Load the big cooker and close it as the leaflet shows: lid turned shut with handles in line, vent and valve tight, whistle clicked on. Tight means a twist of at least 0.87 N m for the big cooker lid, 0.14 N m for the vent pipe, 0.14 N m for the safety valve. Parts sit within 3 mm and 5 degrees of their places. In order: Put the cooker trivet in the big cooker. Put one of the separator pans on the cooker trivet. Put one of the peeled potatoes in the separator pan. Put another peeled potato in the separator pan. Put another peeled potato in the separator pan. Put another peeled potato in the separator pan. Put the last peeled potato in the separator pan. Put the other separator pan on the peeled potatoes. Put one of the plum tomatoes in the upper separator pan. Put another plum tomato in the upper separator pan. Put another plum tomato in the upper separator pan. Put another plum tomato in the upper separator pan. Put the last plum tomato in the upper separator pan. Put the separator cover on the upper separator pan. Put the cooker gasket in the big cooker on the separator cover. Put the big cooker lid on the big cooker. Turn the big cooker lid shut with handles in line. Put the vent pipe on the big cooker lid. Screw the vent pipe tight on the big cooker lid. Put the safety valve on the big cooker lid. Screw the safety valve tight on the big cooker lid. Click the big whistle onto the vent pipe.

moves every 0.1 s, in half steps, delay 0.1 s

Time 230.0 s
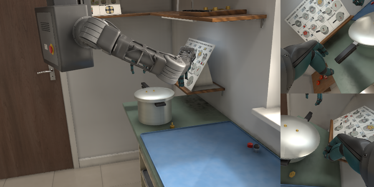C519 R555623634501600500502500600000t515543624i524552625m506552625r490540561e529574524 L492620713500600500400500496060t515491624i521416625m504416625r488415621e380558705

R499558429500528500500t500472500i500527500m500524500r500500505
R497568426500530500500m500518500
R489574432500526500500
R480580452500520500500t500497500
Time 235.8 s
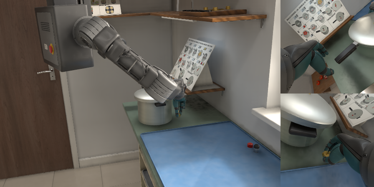C519 R549653613500600500531500595020t516531624i523567625m506565625r490543556e519584505 L492621713500600500400500496060t515491624i521416625m504416625r488415622e380558705

R518408508501494502500
R500414521500490500500
R481422536500484500500t499513496m500490496
R461432549500478500500e521482534
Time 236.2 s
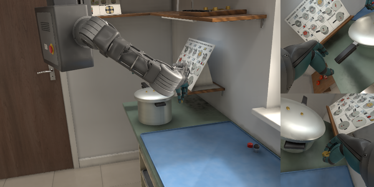C519 R549635617500600500524500597020t516531624i523567625m506565625r490543556e524578506 L492621713500600500400500496060t515491624i521416625m504416625r488415622e380558705

R448442559500476500500
R441456566500474500500
R435470571499472503500
R434482574499474503500
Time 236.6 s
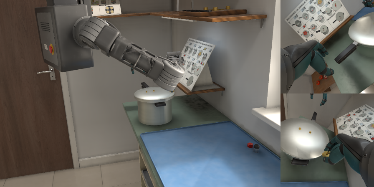C519 R537625631500600500505500600020t515531624i523567625m506565625r490543556e527577517 L492621713500600500400500496060t515491624i521416625m504416625r488415622e380558705

R433492577500474500500
R432504575502474499500
R435510571502476499500
R449510556500480500500
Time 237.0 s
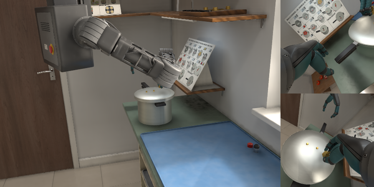C519 R524625645500600500488500599020t515531624i523567625m506565625r490543556e526579529 L492621713500600500400500496060t515491624i521416625m504416625r488415622e380558705

R464508541500486500500
R481504520e498496522
hold
hold
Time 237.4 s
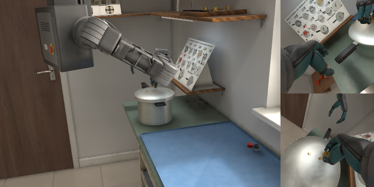C519 R517626653500600500479500598020t515531624i523567625m506565625r490543556e524579539 L492621713500600500400500496060t515491624i521416625m504416625r488415622e380558705

hold
R495504487501498502500
R490508474
R491512475
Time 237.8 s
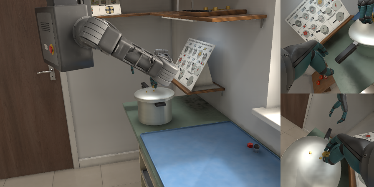C519 R517627650500600500479500598020t515531624i523567625m506565625r490543556e524580536 L492621713500600500400500496060t515491624i521416625m504416625r488415622e380558705

R496514489
R499514498
R500514500
R500510500
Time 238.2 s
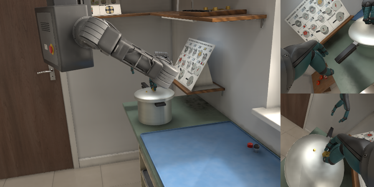C519 R516629648500600500479500598020t515531624i523567625m506565625r490543556e524581535 L492621713500600500400500496060t515491624i521416625m504416625r488415621e380558705

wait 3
R501502502
R502504503
R503504505
hold
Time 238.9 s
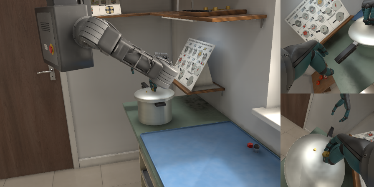C519 R516630649499600500479500598020t515530624i523566624m506564625r490543556e523581535 L492621713500600500400500496060t515491624i521416625m504416625r488415622e380558705

hold
R500502500t500515495m500493497
R501500497500506500500
R501500497499536498500
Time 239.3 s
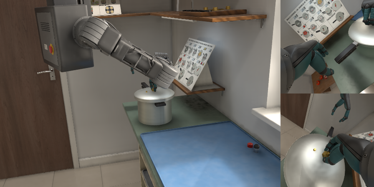C519 R516630648499600500480500598020t515530624i523566624m506564625r490543556e523581535 L492621713500600500400500496060t515491624i521416625m504416625r488415622e380558705

R499502498499570498500
R499502498499588498500
R500502500500596500500
R500502500499598498500
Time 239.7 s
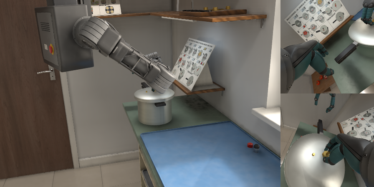C519 R516630648499600500539500592020t515531624i524567624m506565625r490543556e518588535 L492621713500600500400500496060t515491624i521416625m504416625r488415622e380558705

R503502501499598498500
R503502501499598498500
R503500501497598499500
R504500500497600499500e444510580
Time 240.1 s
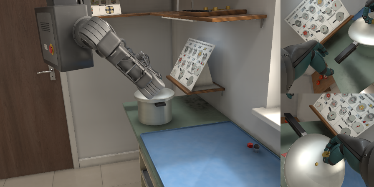C519 R516630648499600501590501543020t515530624i523566624m506564624r490543556e506596547 L492621713500600500400500496060t515491624i521416625m504416625r488415622e380558705

R504500500496596498500
R503498498496566498500
R503494498497528499500t501516496i499498500
R503492498
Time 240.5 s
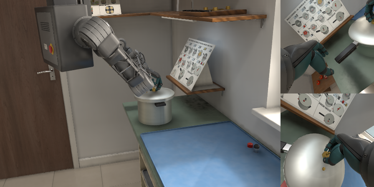C519 R515630648499600501600501497020t514529624i523566624m506564624r490543556e498596558 L492621713500600500400500496060t515491624i521416625m504416625r488415621e380558705

hold
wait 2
R504498500t502516495m500495498
R504496500
R504494500
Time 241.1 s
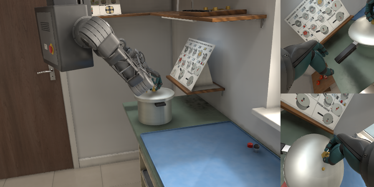C519 R515629648499600500600501496019t514530624i523566625m506563624r490543556e498596558 L492621713500600500400500496060t515491624i521416625m504416625r488415622e380558705

R504494500i500497499
R504496500
Rt502508498m500497499
hold
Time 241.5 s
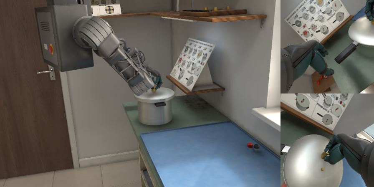C519 R516628648499600500600501496011t515536622i523563624m506561623r490543556e498595558 L492621713500600500400500496060t515491624i521416625m504416625r488415622e380558705

Rt502508498i500499500m500497500
Rt502509497m500497499
R503498501
R503496501
R503492501
R503490501
R503490501
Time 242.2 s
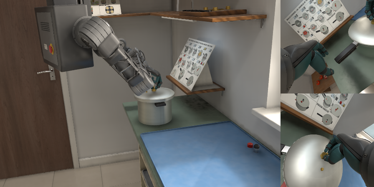C519 R516627648499600500600501496008t515537622i523562624m506558623r490543556e498595559 L492621713500600500400500496060t515491624i521416625m504416625r488415622e380558705

Rt501511497i500496499m500496499
hold
hold
Rt502511496i500498500m500498500
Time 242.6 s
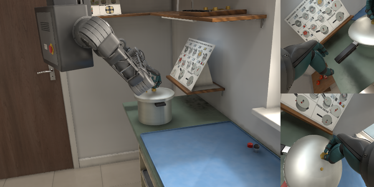C519 R515627648499600500600501496002t515539622i523558623m506554622r490543556e498595559 L492621713500600500400500496060t515491624i521416625m504416625r488415622e380558705

Rt502506498i500501501m500501501r500499501
Rt501495501i500507502m500509503r500498505
Rt500485502i501512502m500516503r500498508
Rt500483501i501512501m500515502r500500507
Rt500486501r500499505
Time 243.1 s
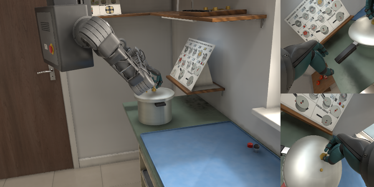C519 R516626648500600500600500496027t515527624i524569625m506568625r490541563e498595559 L493621713500600500400500496060t515491624i521416625m504416625r488415622e380558705

R498502501t500494500m500504500
Rt500499500
hold
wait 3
R499512503t500499500i500501500m500501500
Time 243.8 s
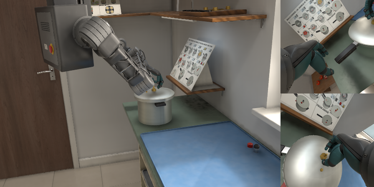C519 R516626648499600500600501497036t515521624i524572625m506572625r490540566e498595559 L492621713500600500400500496060t515491624i521416625m504416625r488415622e380558705

R499520503500492500500
R499516503500456500500
R502506499500418500500e555498430
R502502496502398499500
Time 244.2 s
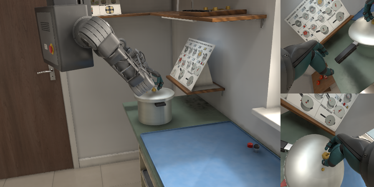C519 R516629649499600500599501510038t515521624i524573625m506573625r490540566e500596556 L492620713500600500400500496060t515491624i521416625m504416625r488415622e380558705

R502500499503394501500
R498498501501392502500e561468429
R500498500501394502500
R502496499502398503500
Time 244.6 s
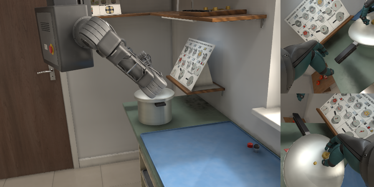C519 R516630649501600499556500583038t515520624i524573625m506573625r490540566e516590537 L492620713500600500400500496060t515491624i521416625m504416625r488415622e380558705

R500498500502400503500
R503496501504406502500
R503496501504410502500
R503498501501410502500e522460531
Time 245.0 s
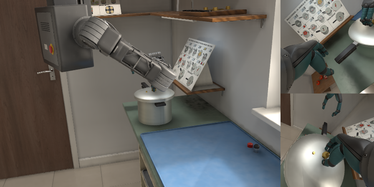C519 R516630649500600500488500599038t515520624i524573625m506573625r490540566e523581535 L492621713500600500400500496060t515491624i521416625m504416625r488415622e380558705

R501498502501410502500
R501496502501410502500
R498498501501404502500
R499498503501398502500e483462597
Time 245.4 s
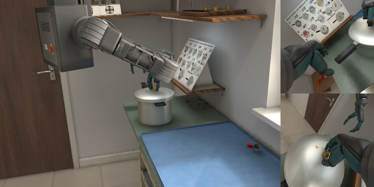C519 R516630649500600500429500570038t515520624i524573625m506573625r490540566e524575548 L492621713500600500400500496060t515491624i521416625m504416625r488415622e380558705

R501498502501394502500
R503498501500394500500
R498500501500394500500e444440624
R498500501500400500500e430432620
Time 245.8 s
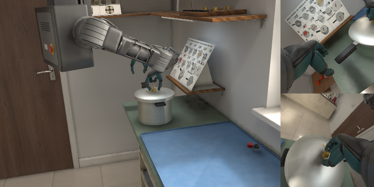C519 R516630649499600500400499500038t515520624i524573625m506573625r490540566e515565572 L492621713500600500400500496060t515491624i521416625m504416625r488415622e380558705

R504496502501438497500
R503496501499478498500
hold
R502500499499500498500
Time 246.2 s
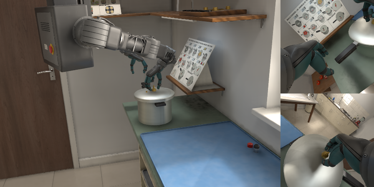C519 R516629649499600501407499463038t515520624i524573625m506573625r490540566e509560582 L492621713500600500400500496060t515491624i521416625m504416625r488415622e380558705

hold
hold
R500502500t500506500i500495500m500494500
R501504502t500511500i500489500m500489500
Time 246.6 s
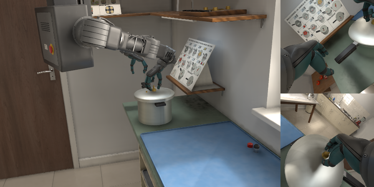C519 R516629649499600500407500463038t515520624i524573625m506573625r490540566e509559582 L492621713500600500400500496060t515491624i521416625m504416625r488415622e380558705

Rt500501500i500499500m500499500
Rt500506499i499498500m500498499r500500499
Rt501511496i499496498m500496497r500500497
Rt502519495i499490498m500490497
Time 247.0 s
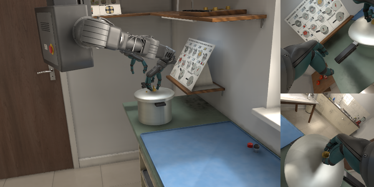C519 R516630649499600500407500463027t515527624i524569625m506568625r490540566e508560582 L492621713500600500400500496060t515491624i521416625m504416625r488415622e380558705

Rr500500497
R500500500500506500500i499491498r500500497
R500502500499542498500t501514495i498490497m499491497
R500504500499580498500t501515495r500501497
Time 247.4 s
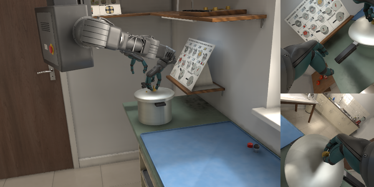C519 R516630649500600500405500467018t516533623i524566625m507566624r490540561e512561578 L492621713500600500400500496060t515491624i521416625m504416625r488415622e380558705

R502502499500600500500r500501497e579530384
R500502500501606502500
R501502502500608500500r500501498
R501502502500606500500e539512395
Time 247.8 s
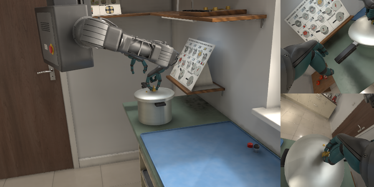C519 R516630649500600499408501539018t516532623i524566625m506565624r490541558e526567554 L492621713500600500400500496060t515491624i521416625m504416625r488415622e380558705

R501502502503598501500
R501502502503588501500m500493498r500501499
R499504503501580502500
R499504503500576500500e506502467
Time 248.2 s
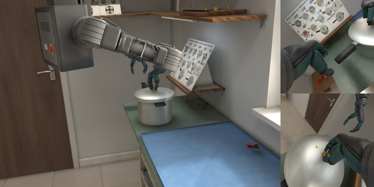C519 R516630649500600499454501589018t517532623i523566625m506564624r490543557e531566539 L492621713500600500400500496060t515491624i521416625m504416625r488415622e380558705

R501504502500576500500
R501504502500576500500
R501504502499580498500
R501504502501586497500t499517494i499493498m500495498
